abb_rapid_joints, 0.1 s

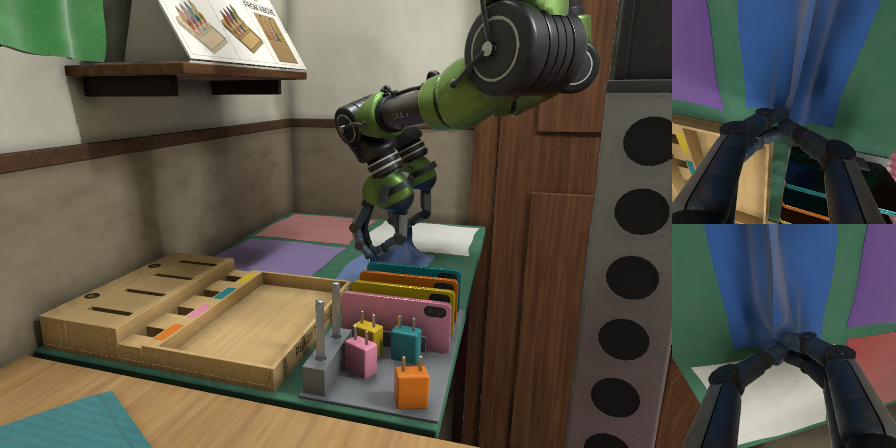R joints -24 -15 97 7 -109 15, 304 -117 71, 20 3 -98, 97 16 20, 0, tips 0 -5 141, 12 5 144, -12 5 144. L joints -32 -16 97 18 -103 42, 284 79 69, 20 4 -98, -97 -16 -20, 0, tips 0 2 141, 12 -3 147, -12 -8 143. Torso joints 823. Base. Camera -75 903 350, 45 -86 -25, -88 -47 -1
T_ROB_R: MoveAbsJ [-23.6,-15.3,96.6,7.1,-108.8,15.0], vmax, fine, tool0;
T_ROB_R: g_MoveTo 0.0;
T_ROB_R: Set_thumb [0.0,-4.5,140.6];
T_ROB_R: Set_index [11.5,5.4,144.0];
T_ROB_R: Set_middle [-11.5,5.4,144.2];
T_ROB_L: MoveAbsJ [-31.6,-15.8,96.6,18.4,-102.5,41.5], vmax, fine, tool0;
T_ROB_L: g_MoveTo 0.0;
T_ROB_L: Set_thumb [0.0,1.8,140.6];
T_ROB_L: Set_index [11.5,-3.1,146.7];
T_ROB_L: Set_middle [-11.5,-8.4,142.7];
Set_torso [822.9];
Set_base [0.0,0.0,0.0];

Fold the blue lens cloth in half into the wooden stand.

T_ROB_R: MoveAbsJ [-24.0,-16.7,99.4,6.4,-106.9,15.3], vmax, fine, tool0;
T_ROB_R: Set_thumb [0.0,10.7,132.4];
T_ROB_R: Set_index [11.5,-8.4,136.8];
T_ROB_R: Set_middle [-11.5,-8.9,136.6];
T_ROB_L: MoveAbsJ [-32.7,-17.2,99.5,16.7,-101.1,42.6], vmax, fine, tool0;
T_ROB_L: Set_thumb [0.0,-14.0,131.4];
T_ROB_L: Set_index [11.5,20.0,134.6];
T_ROB_L: Set_middle [-11.5,0.5,138.6];
